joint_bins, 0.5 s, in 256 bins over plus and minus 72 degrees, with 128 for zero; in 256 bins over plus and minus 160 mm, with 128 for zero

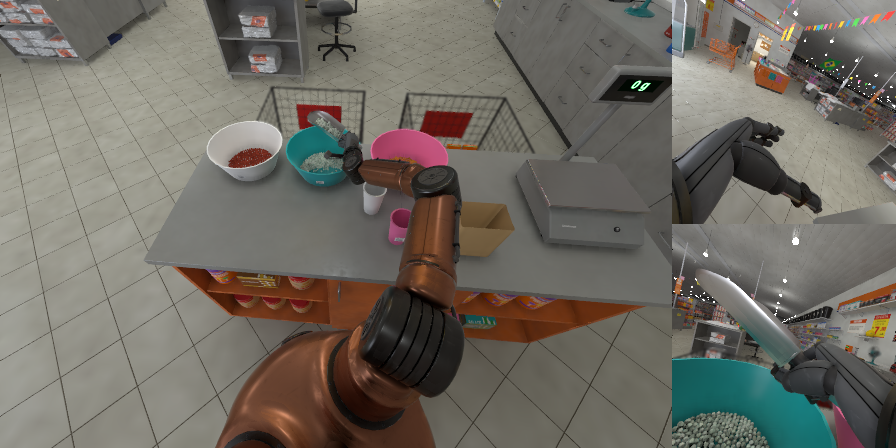R joints 66 75 53 71 -12 -39 -21, 638 -570 152, 78 -9 -62, 32 -79 52, 0, tips 28 53 93, 18 35 53, 6 33 53, -8 31 48. L joints 33 17 -11 120 121 48 -78, 499 396 347, 73 -63 -28, -64 -77 8, 81, tips 13 10 103, 18 -89 104, 3 -89 105, -11 -90 102. Torso joints 271. Camera 36 -46 769, 44 -37 -82, -64 -77 0

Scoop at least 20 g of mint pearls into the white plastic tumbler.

135 121 126 137 126 132 127 0 128 128 128 128 128 128 128 128 128 128 128 128 128 128 128 128 128 128 128 255 128 128 128 128 128 128 128 128 128 128 128 128 128
